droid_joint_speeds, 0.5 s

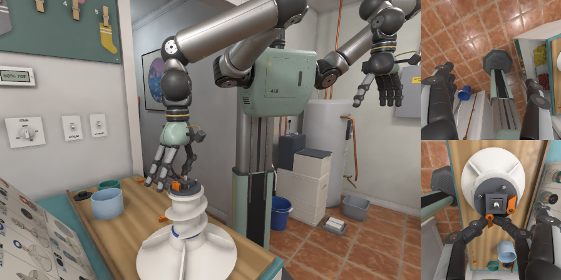R joints 111 -7 108 124 66 9 -149, 346 -477 227, 0 0 -100, 55 -84 0, 6, tips 0 -14 144, 23 81 144, 0 10 147, -23 84 143. L joints 144 37 -115 131 -69 38 -88, 382 153 412, 0 0 -100, 0 -100 0, 126, tips 0 76 145, 23 -74 147, 0 -74 147, -23 -74 147. Torso joints 919. Base. Camera 856 -541 425, -94 28 -20, 28 96 -1

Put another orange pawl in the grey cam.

[0.00, 0.00, 0.00, 0.00, 0.00, 0.00, 0.00, 0.93, 0.000, -0.024, 0.008, 0.000, 0.000, 0.000, 0.000, 0.035, 0.015, 0.000, -0.008, 0.004, 0.00, 0.00, 0.00, 0.00, 0.00, 0.00, 0.00, 0.00, 0.000, 0.000, 0.000, 0.000, 0.000, 0.000, 0.000, 0.000, 0.000, 0.000, 0.000, 0.000, 0.000, 0.000, 0.000, 0.000]
